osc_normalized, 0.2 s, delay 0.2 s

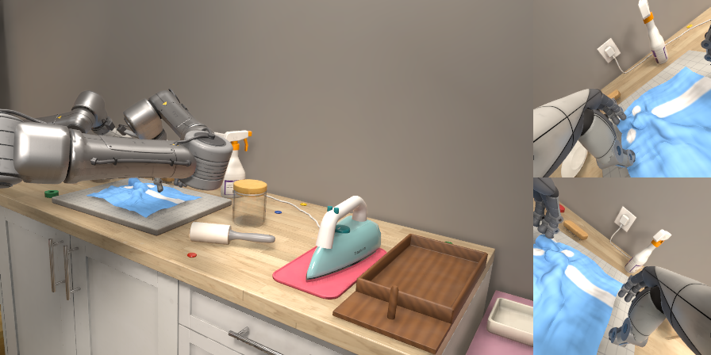R 673 -7 93, 1 0 -100, 100 2 1, 58, tips 13 14 134, 25 88 135, 6 88 135, -11 88 131. L 687 215 93, 1 0 -100, -100 -4 -1, 57, tips 13 -14 134, 25 -87 136, 6 -88 135, -11 -88 131. Base. Camera -235 -995 471, 79 56 -25, 59 -81 5

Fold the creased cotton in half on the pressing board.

[0.018, 0.043, -0.093, 0.000, 0.000, 0.000, -0.12, 0.000, 0.000, 0.000, 0.000, 0.000, 0.000, 0.000, 0.000, 0.000, 0.000, 0.000, 0.000, 0.106, 0.015, -0.090, 0.007, 0.006, 0.021, -0.11, 0.000, 0.000, 0.000, 0.000, 0.000, 0.000, 0.000, 0.000, 0.000, 0.000, 0.000, 0.000, 0.000, 0.000, 0.000]
